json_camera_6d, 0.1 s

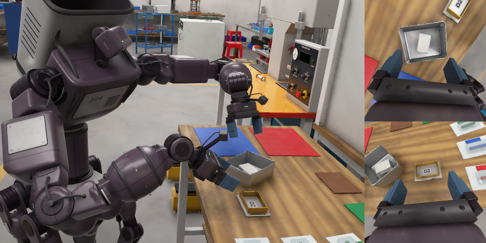R 132 155 1021, 82 48 30, 13 35 -93, 94. L 222 37 1234, 16 99 -7, -89 11 -44, 94. Camera 604, 6 -94 -35
{"right": {"position": [0.132, 0.155, 1.021], "rotation": [0.552, -0.802, -0.226, 0.132, 0.352, -0.927], "gripper": 0.094}, "left": {"position": [0.222, 0.037, 1.234], "rotation": [0.422, -0.132, -0.897, -0.893, 0.111, -0.437], "gripper": 0.094}}

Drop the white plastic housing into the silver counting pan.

{"done": true}
